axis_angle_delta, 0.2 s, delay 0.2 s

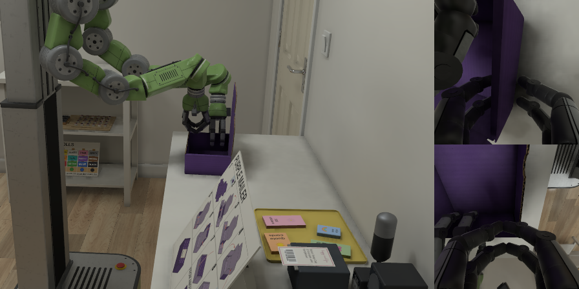R 426 98 95, 0 31 -95, -100 -1 0, 0, tips 18 -10 143, 18 1 142, -18 4 141, -18 -6 141. L 508 120 32, 2 -37 -93, -5 93 -37, 31, tips 18 24 147, 18 -23 147, -18 -24 146, -18 24 147. Base. Camera 473 -1681 689, 2 94 -34, 100 0 5

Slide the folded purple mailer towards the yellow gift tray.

right position: 0.0 0.0 0.0; gripper: 0.7; thumb: 0.0 -0.7 0.2; index: 0.0 0.8 0.3; middle: 0.0 0.9 0.3; ring: 0.0 -0.8 0.3
left position: 0.0 0.0 0.0; gripper: 3.1; thumb: 0.0 0.0 0.0; index: 0.0 0.0 0.0; middle: 0.0 0.0 0.0; ring: 0.0 0.0 0.0
base: 0.0 0.0 0.0
